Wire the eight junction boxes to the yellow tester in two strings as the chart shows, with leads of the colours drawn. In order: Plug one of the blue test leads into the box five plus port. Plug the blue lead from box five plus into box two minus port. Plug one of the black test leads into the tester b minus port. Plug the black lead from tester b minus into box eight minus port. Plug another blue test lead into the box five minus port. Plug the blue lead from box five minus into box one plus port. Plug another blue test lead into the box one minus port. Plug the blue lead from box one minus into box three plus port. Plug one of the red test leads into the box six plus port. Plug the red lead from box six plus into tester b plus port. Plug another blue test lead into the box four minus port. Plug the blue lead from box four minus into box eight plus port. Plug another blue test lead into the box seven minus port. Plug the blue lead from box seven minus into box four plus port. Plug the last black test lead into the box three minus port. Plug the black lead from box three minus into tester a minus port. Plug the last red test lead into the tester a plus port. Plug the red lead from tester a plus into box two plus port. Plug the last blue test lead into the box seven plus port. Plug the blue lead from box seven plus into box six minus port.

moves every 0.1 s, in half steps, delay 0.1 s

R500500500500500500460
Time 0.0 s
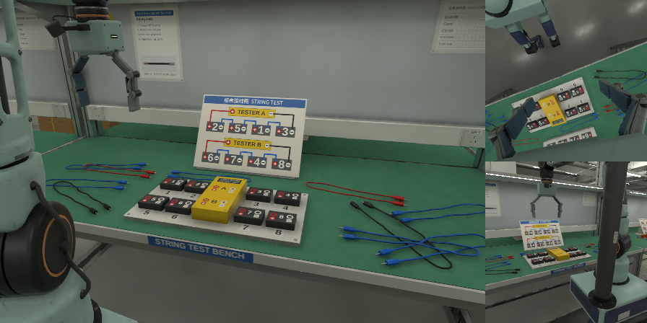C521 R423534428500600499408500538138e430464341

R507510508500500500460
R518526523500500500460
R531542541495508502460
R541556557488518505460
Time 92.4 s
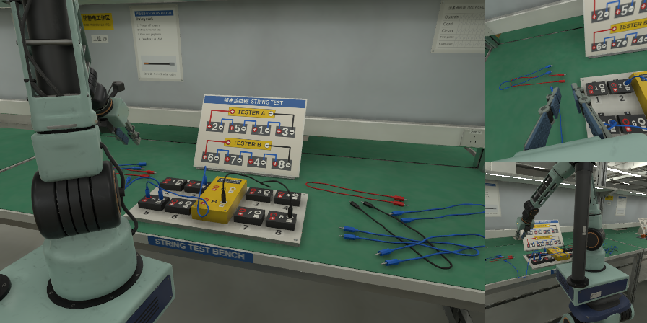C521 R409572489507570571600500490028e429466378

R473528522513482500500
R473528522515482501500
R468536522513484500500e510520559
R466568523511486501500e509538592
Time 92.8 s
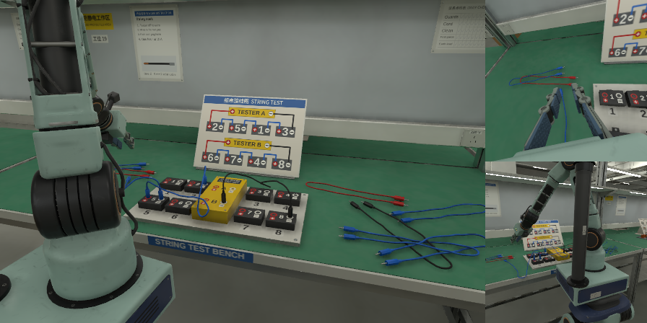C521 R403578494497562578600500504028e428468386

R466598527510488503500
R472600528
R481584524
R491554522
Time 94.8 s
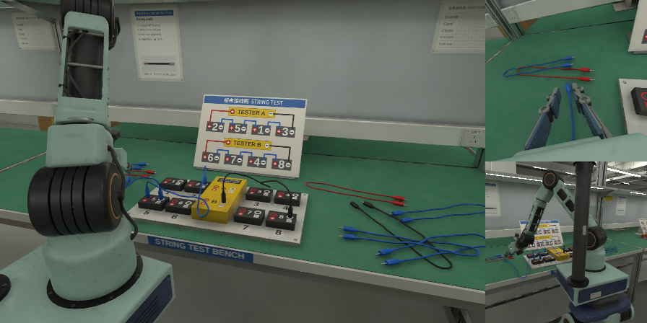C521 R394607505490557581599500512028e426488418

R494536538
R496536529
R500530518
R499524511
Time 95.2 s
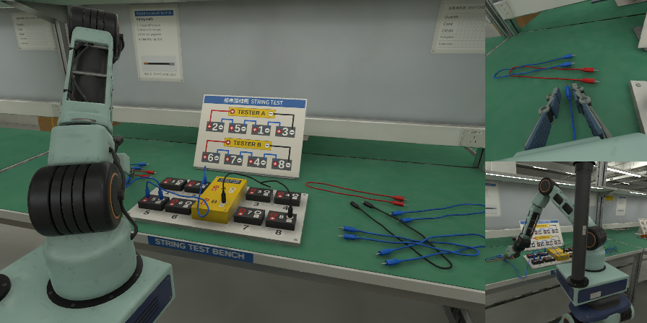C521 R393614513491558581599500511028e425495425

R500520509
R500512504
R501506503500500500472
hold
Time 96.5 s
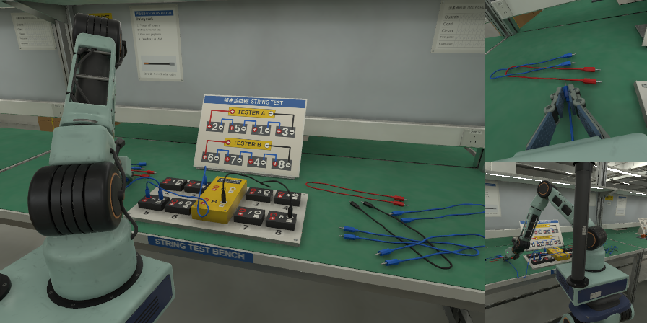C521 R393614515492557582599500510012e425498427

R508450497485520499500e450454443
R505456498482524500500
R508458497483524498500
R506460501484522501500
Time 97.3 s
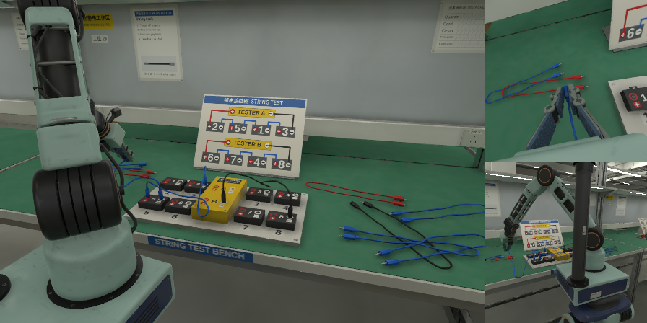C521 R396596515513574566598500481012e412484410

R511468501480524503500e544504520
R518452500470536510500
R525438499461546518500
R531434496457546523500
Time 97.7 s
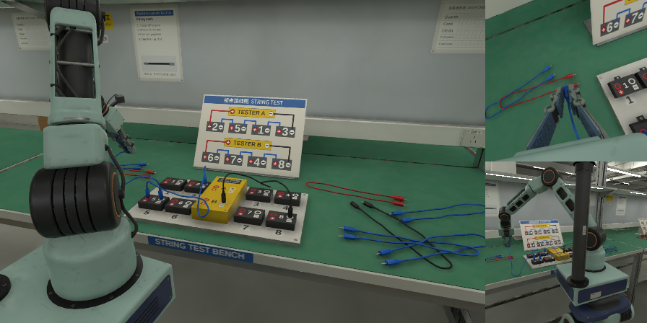C521 R399587515521585547591500459012e421485414

R542436492457544527500
R556444486459542533500
R572456483459542535500
R583476478459538540500
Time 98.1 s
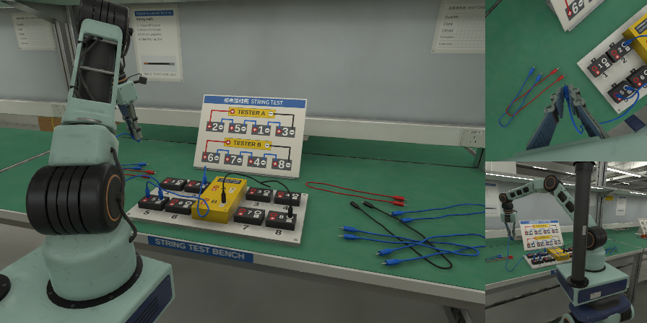C521 R408574513510599512573501432012e431491422

R594498474459534544500
R600520472462528548500
R592546473464524549500
R574580479466518550500
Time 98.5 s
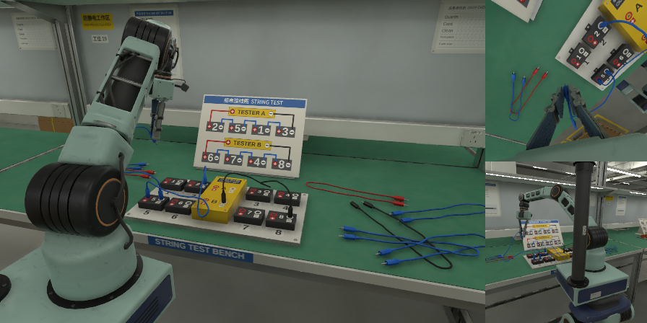C521 R427574507476596485555501417012e449500429

R550602485471512544500
R529602492482506527500
R513584496492504512500
R504558497
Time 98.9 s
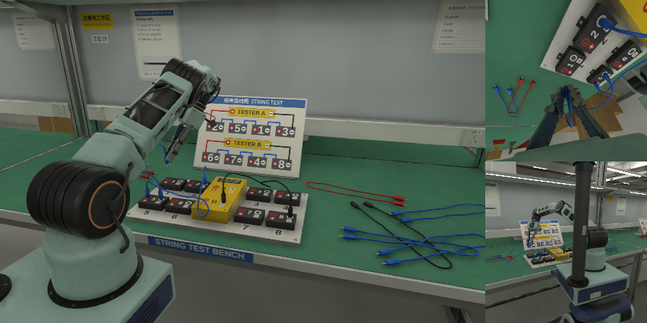C521 R437594505450582472549500413012e465521437

R501538498
R500518500
R502506501
hold
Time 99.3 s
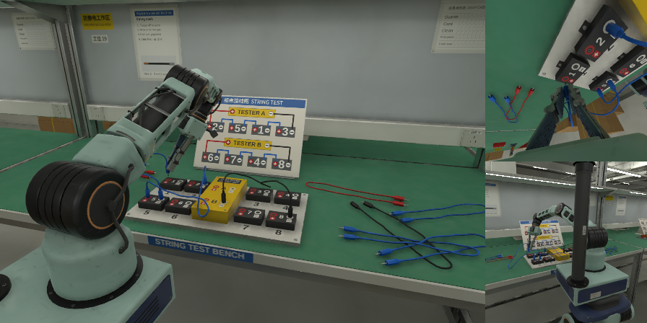C521 R437601505450582472548500412012e466525438

hold
hold
hold
R497506496
R496512494
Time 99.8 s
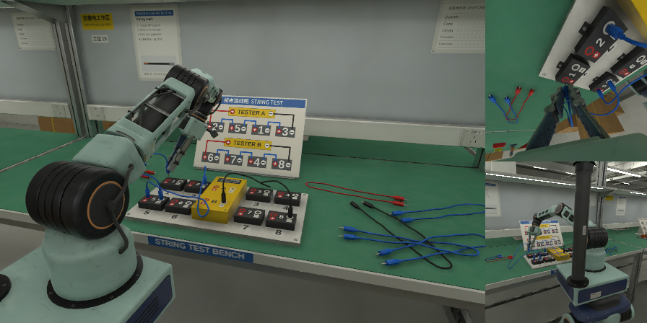C521 R437601505450582472548500412012e466525438

R498512495
R501510498
R500512500
R500512500
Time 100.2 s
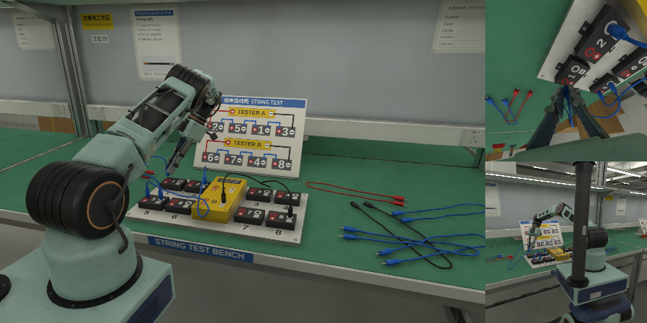C521 R437603504450582472548500412012e467525438

hold
hold
R500514500
R500526500
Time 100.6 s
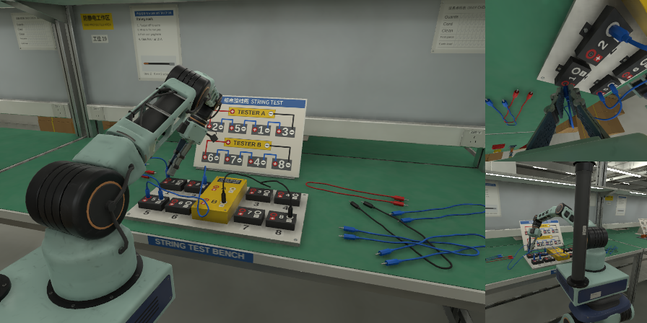C521 R437605504450582472548500412012e467525438

R500532500
R498532499
R498528499
hold
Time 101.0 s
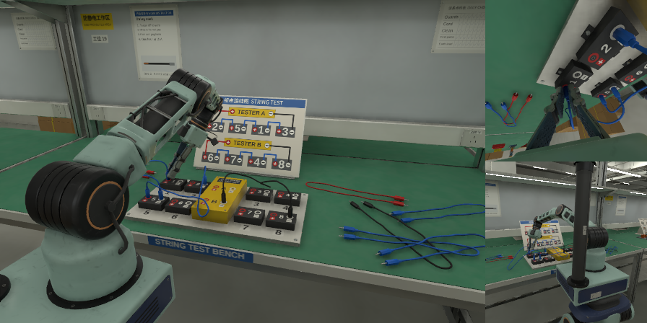C521 R437607504449581472548500412012e468528439

hold
R498510499
R498498499
R498496499
hold
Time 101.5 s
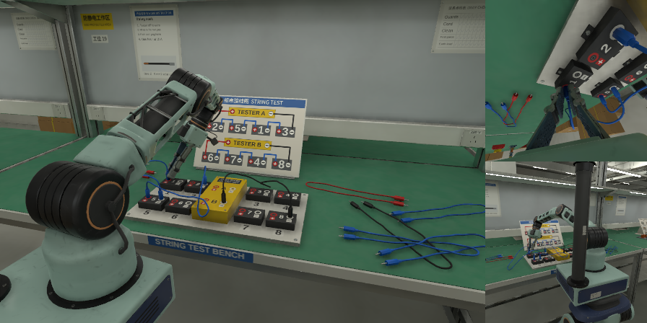C521 R437607504449582472548500412012e467527438

hold
R500496500499498502511
hold
hold
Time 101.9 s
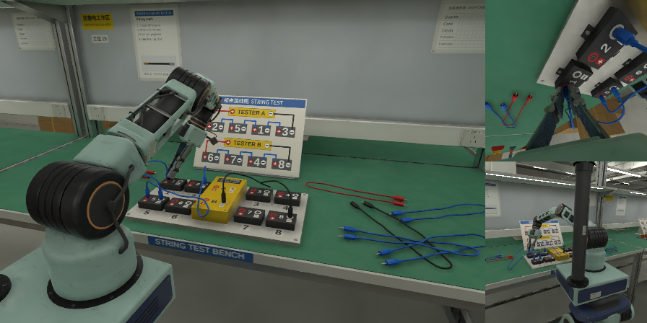C521 R437607504450582472549500413014e467527438

hold
R504488500500500500505
R513464500
R520434501502502496500
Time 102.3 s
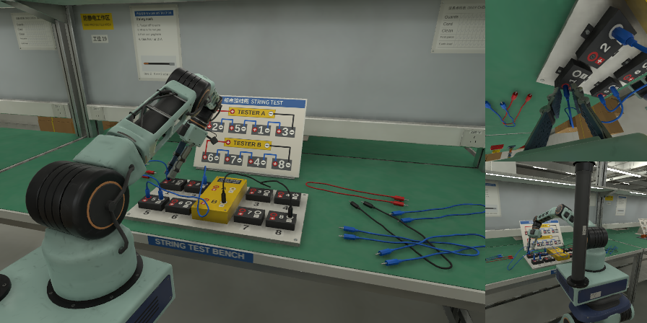C521 R437606504450582472549500413028e467527438

R521410502505504491500
R514406507511508479500
R507420517517514462500
R497436519521516455500
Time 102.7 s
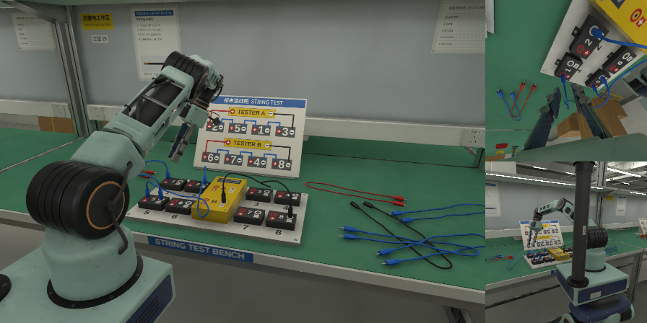C521 R441589505456587477546500411028e466515434

R489446512521516455500
R490458506516514461500
R489466503511512470500
R492480503508508480500
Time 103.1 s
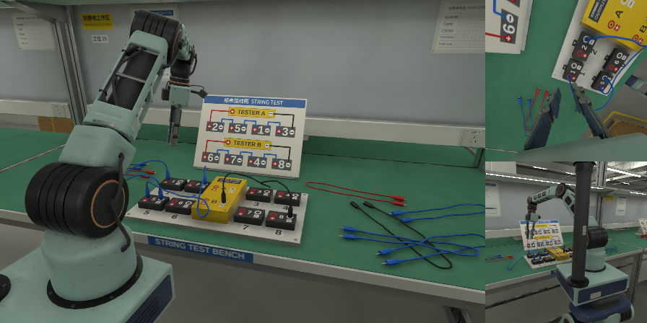C521 R440577507484599494535500406028e455496425

R497492501
hold
hold
hold
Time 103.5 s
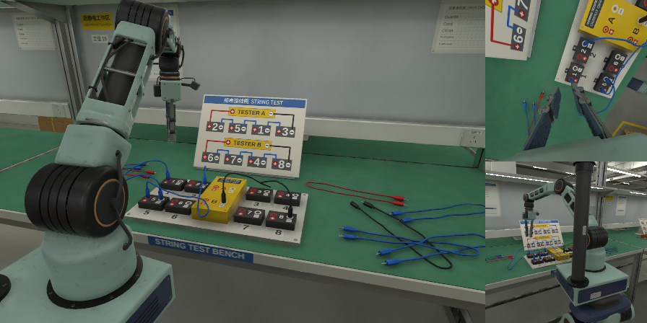C521 R439574508493600498531500405028e450492422

B500501500
B501504500
B502509500
B503514500
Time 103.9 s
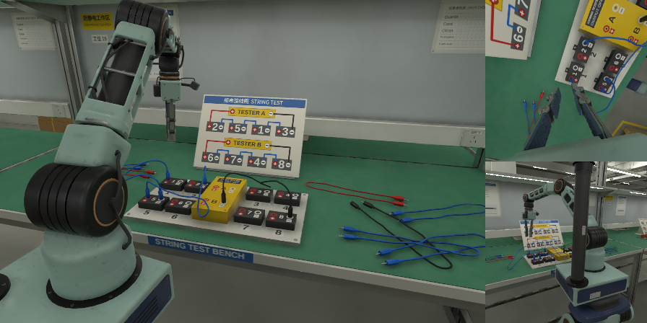C521 R438574508493600498532500405028e450492423

B503518500
B504522500
B504526500
B505529500
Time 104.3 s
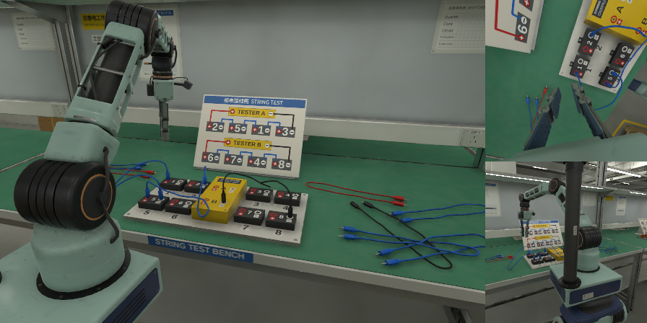C521 R429574514493600498532500405028e441492428

B506532499
B506534499
B506536500
B507537500
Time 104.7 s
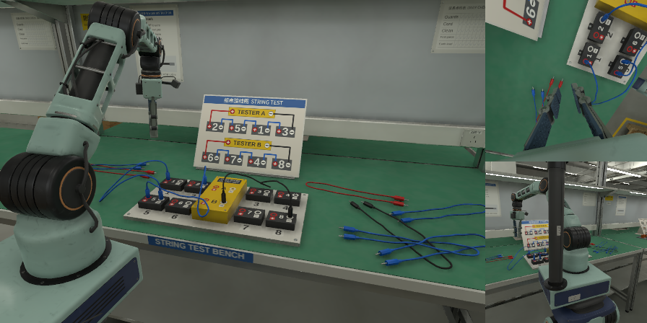C521 R419574521493600498531500405028e432492434

B507538500
B507538500
B506537500
B506534499
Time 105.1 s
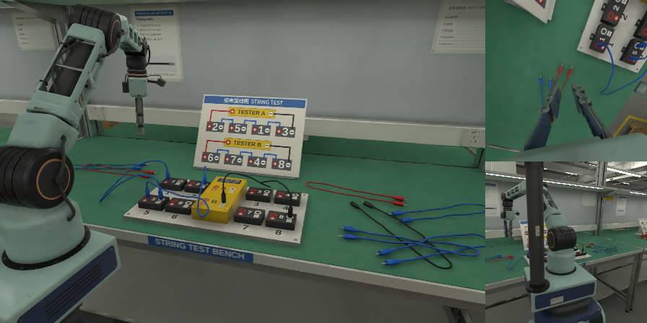C521 R404574530493600498532500405028e418492443

B506533499
B506531500
B505529500
B504525500
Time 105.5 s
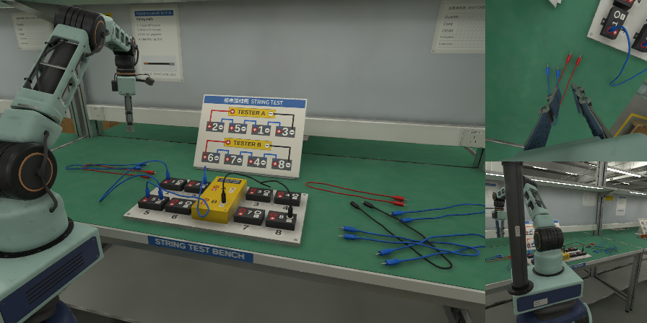C521 R392574538493600498531500405028e405492451

B504521500
B503516500
B502512500
B501508500
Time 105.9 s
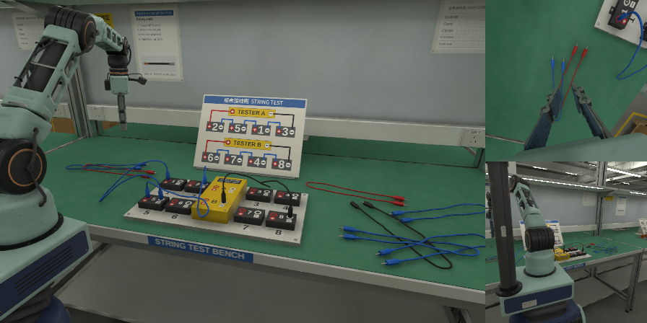C521 R385574543493600498531500405028e397492456

hold
hold
hold
hold
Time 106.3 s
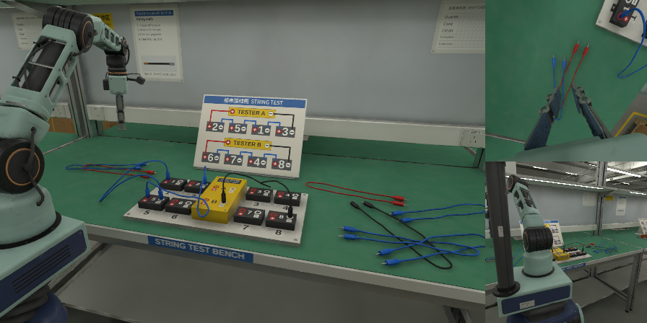C521 R384574543493600498531500405028e396492457

hold
hold
R492490503504504488500
R484482505507510472500
R475500505510514458500
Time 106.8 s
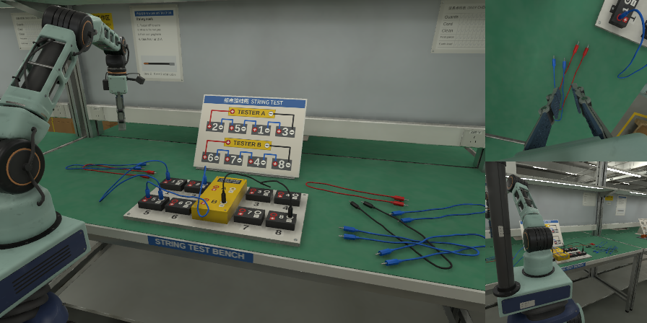C521 R384574543496600499530500405028e394491457

R472528506512516450500
R477544506512518446500
R479550505511518443500
R482552504509518442500
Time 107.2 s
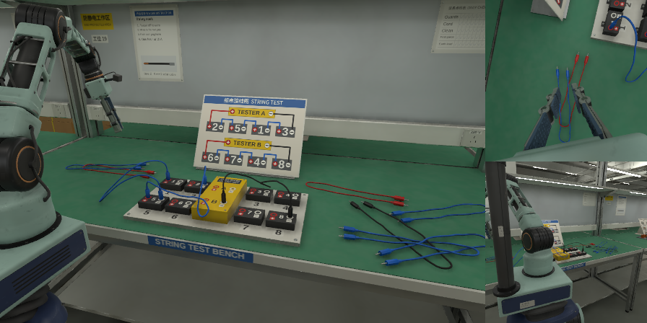C521 R378578544531595505518499402028e377491457

R482556504508518441500
R484558505505518442500
R488562505503518445500
R496568503502512461500
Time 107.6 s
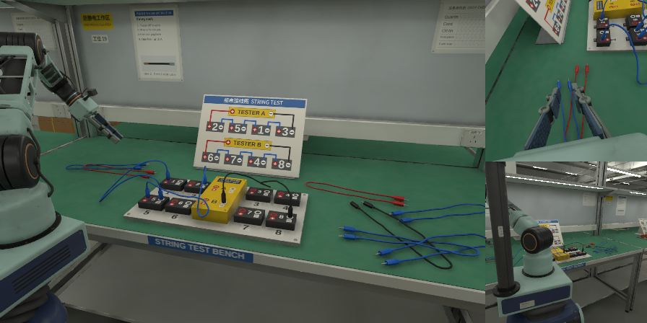C521 R375590545569573502504499400028e356508466

R504572502501506476500
R513554500
R515534501
R512516499500500500500
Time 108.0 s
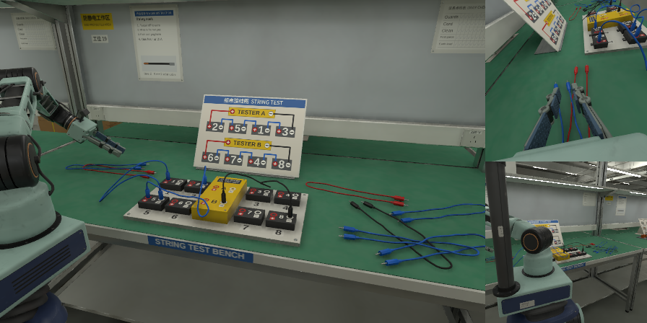C521 R375604546582557498498500400028e348527472

R504508500
hold
R500500500
hold
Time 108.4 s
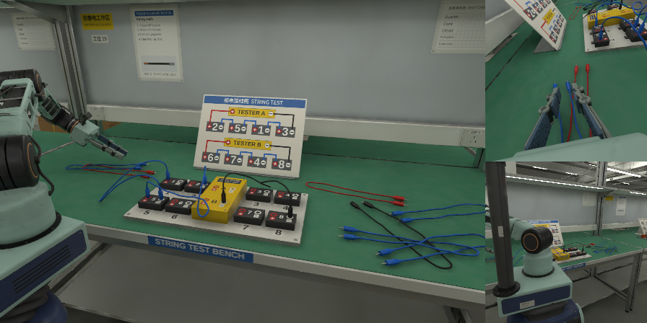C521 R377606546582557498498500400028e348528472

hold
hold
R517510497
R536524496
R545532496
